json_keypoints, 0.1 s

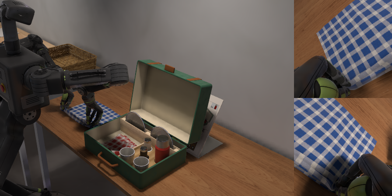R 323 -112 35, -37 -3 -93, 92 7 -37, 0, tips 12 37 125, 21 48 125, 4 50 125, -13 47 121, -28 49 109. L 306 120 36, -36 -1 -93, -93 -9 36, 0, tips 14 -40 125, 22 -51 126, 4 -50 125, -13 -47 122, -27 -49 109. Base. Camera -541 -1508 1021, 60 65 -46, 74 -67 1
{"right": {"points": [367.7, -108.6, 146.2, 313.8, -112.9, 38.6, 332.3, -111.4, 31.1], "thumb": [12.4, 37.4, 125.3], "index": [21.1, 47.8, 124.7], "middle": [4.1, 49.9, 124.7], "ring": [-12.8, 46.8, 121.3], "little": [-27.9, 49.4, 109.4]}, "left": {"points": [349.6, 121.7, 147.4, 297.0, 119.1, 39.1, 315.6, 120.8, 31.9], "thumb": [14.4, -40.3, 125.1], "index": [22.2, -51.2, 125.9], "middle": [3.7, -50.1, 125.3], "ring": [-12.8, -47.2, 121.7], "little": [-27.2, -49.3, 109.4]}, "base": [0.0, 0.0, 0.000]}

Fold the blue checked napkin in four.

{"right": {"points": [326.6, -112.0, 147.5, 296.9, -114.1, 30.8, 316.5, -112.7, 27.5], "thumb": [16.6, 60.1, 117.0], "index": [20.3, 38.2, 120.8], "middle": [4.7, 46.7, 123.2], "ring": [-12.7, 47.5, 122.1], "little": [-27.8, 49.3, 109.4]}, "left": {"points": [310.6, 119.0, 148.5, 283.0, 118.0, 31.3, 302.8, 119.6, 28.3], "thumb": [16.9, -60.4, 117.4], "index": [20.3, -38.6, 121.0], "middle": [4.4, -45.0, 122.7], "ring": [-12.8, -47.7, 121.7], "little": [-27.1, -49.2, 109.4]}, "base": [0.0, -0.1, 0.000]}
